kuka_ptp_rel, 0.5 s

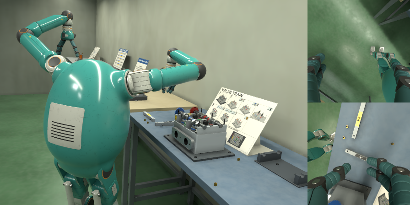R joints 92 65 -61 93 104 -100 74, 474 -224 1080, -4 8 -100, 91 -41 -6, 30, tips 0 -24 145, 12 23 146, -12 23 147. L joints 147 100 -106 95 -62 115 -65, 337 430 1256, 0 0 -100, 0 -100 0, 126, tips 0 75 145, 12 -74 147, -12 -74 147. Torso joints 483. Base. Camera -1069 -713 1400, 91 34 -24, 36 -93 7

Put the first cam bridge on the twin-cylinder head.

R: PTP_REL {A1 -1.30, A2 -5.97, A3 -0.76, A4 -1.23, A5 -4.52, A6 1.58, A7 -36.28}
R: GRIP(30.0)
L: PTP_REL {A1 0.18, A2 0.10, A3 0.11, A4 0.01, A5 -0.02, A6 0.15, A7 0.03}
